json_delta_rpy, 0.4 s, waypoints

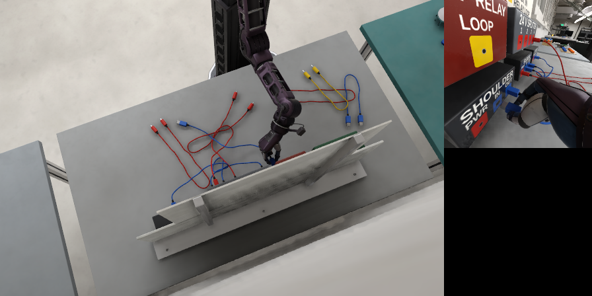R 521 -417 897, 53 -19 -82, -26 -96 5, 5, tips 15 26 104, 13 50 105, 6 38 53, -8 36 46, -18 35 43. Base. Camera 660 -744 2058, -24 18 -95, 65 76 -2

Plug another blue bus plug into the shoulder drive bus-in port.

{"arm": {"position": {"x": 7.1, "y": -2.1, "z": 0.6}, "rotation": {"roll": 0.0, "pitch": -0.1, "yaw": -0.1}, "grip": 0.00, "thumb": {"thumb_x": -0.3, "thumb_y": 11.0, "thumb_z": -3.3}, "index": {"index_x": 2.1, "index_y": -11.4, "index_z": -3.9}, "middle": {"middle_x": 0.0, "middle_y": 0.1, "middle_z": 0.4}, "ring": {"ring_x": -0.2, "ring_y": 0.4, "ring_z": 0.6}, "little": {"little_x": 0.3, "little_y": 0.0, "little_z": 0.1}}, "base": {"forward": 0.1, "left": 0.2, "turn_left": 0.0}}
